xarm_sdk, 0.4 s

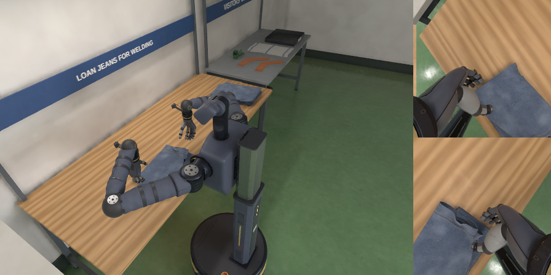R 423 -166 135, 0 64 -77, 1 -77 -64, 62, tips 15 9 124, 21 85 126, 4 85 125, -12 86 122, -27 88 109. L 422 207 165, 0 -65 -76, 0 -76 65, 62, tips 15 -8 125, 21 -85 125, 4 -85 125, -13 -86 121, -28 -88 110. Base. Camera -436 824 1184, 44 -64 -63, -84 -54 -4
right.set_servo_cartesian([422.6, -166.0, 135.4, -140.0, -0.1, 0.4])
right.set_gripper_position(547)
right.move_thumb(15.1, 8.6, 124.3)
right.move_index(20.9, 85.2, 125.9)
right.move_middle(3.9, 85.4, 125.2)
right.move_ring(-12.5, 85.7, 121.8)
right.move_little(-27.3, 87.9, 109.3)
left.set_servo_cartesian([422.3, 206.7, 164.8, 139.8, -0.1, 0.2])
left.set_gripper_position(546)
left.move_thumb(15.0, -8.4, 124.8)
left.move_index(20.9, -84.9, 125.3)
left.move_middle(4.2, -85.3, 125.4)
left.move_ring(-12.7, -85.7, 121.4)
left.move_little(-27.7, -88.0, 109.6)
base.move(0.0, 0.0, 0.0)

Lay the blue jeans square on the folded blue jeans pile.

right.set_servo_cartesian([422.3, -162.5, 115.6, -140.0, 0.0, -0.1])
right.set_gripper_position(548)
right.move_thumb(15.2, 8.3, 124.3)
right.move_index(20.9, 85.4, 125.9)
right.move_middle(3.9, 85.2, 124.6)
right.move_ring(-12.5, 85.4, 121.8)
right.move_little(-27.3, 88.1, 109.5)
left.set_servo_cartesian([421.8, 204.2, 139.4, 139.8, 0.0, 0.3])
left.set_gripper_position(548)
left.move_thumb(15.0, -8.2, 124.8)
left.move_index(20.9, -84.8, 125.3)
left.move_middle(3.4, -85.6, 125.4)
left.move_ring(-12.7, -85.6, 121.3)
